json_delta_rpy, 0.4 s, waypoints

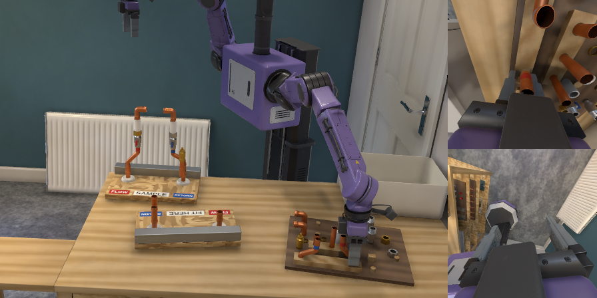R 421 -409 422, 0 0 -100, 0 -100 0, 94. L 211 793 49, -5 4 -100, -59 -80 0, 28. Base. Camera 1100 1671 878, -44 -80 -41, -89 46 4

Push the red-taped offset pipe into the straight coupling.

{"right": {"position": {"x": 0.0, "y": 0.1, "z": 0.1}}, "left": {"position": {"x": 0.0, "y": 0.5, "z": 5.8}, "grip": 0.00}}
